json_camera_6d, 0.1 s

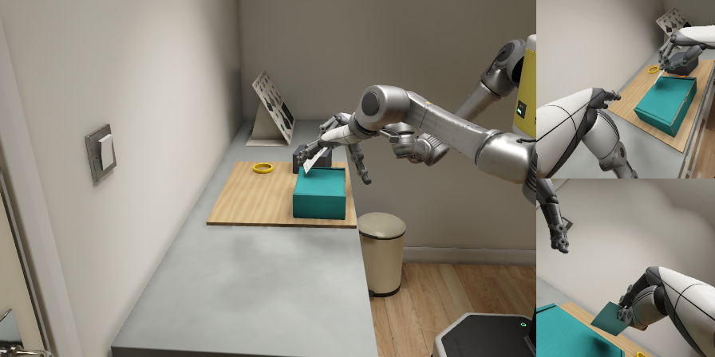R 166 -99 1335, -72 65 25, -70 -67 -24, 0, tips 17 44 134, 25 55 136, 6 57 135, -11 53 130. L 172 -17 1102, 5 85 53, 79 29 -54, 104, tips 6 32 123, 27 -140 120, 5 -157 118, -15 -141 119. Base. Camera 1449, -3 -93 -38
{"right": {"position": [0.166, -0.099, 1.335], "rotation": [-0.007, 0.347, -0.938, -0.698, -0.673, -0.244], "gripper": 0.000, "thumb": [0.017, 0.044, 0.134], "index": [0.025, 0.055, 0.136], "middle": [0.006, 0.057, 0.135], "ring": [-0.011, 0.053, 0.130]}, "left": {"position": [0.172, -0.017, 1.102], "rotation": [0.612, -0.442, 0.656, 0.790, 0.289, -0.541], "gripper": 0.104, "thumb": [0.006, 0.032, 0.123], "index": [0.027, -0.140, 0.120], "middle": [0.005, -0.157, 0.118], "ring": [-0.015, -0.141, 0.119]}, "base": [0.000, 0.000, 0.000]}

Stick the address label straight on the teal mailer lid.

{"right": {"position": [0.165, -0.084, 1.299], "rotation": [-0.156, 0.354, -0.922, -0.683, -0.713, -0.158], "gripper": 0.000, "thumb": [0.015, 0.052, 0.131], "index": [0.023, 0.049, 0.133], "middle": [0.006, 0.055, 0.133], "ring": [-0.011, 0.053, 0.130]}, "left": {"position": [0.172, -0.017, 1.102], "rotation": [0.612, -0.443, 0.655, 0.790, 0.290, -0.541], "gripper": 0.104, "thumb": [0.006, 0.032, 0.123], "index": [0.027, -0.140, 0.120], "middle": [0.005, -0.157, 0.118], "ring": [-0.015, -0.141, 0.119]}, "base": [0.000, 0.000, 0.001]}
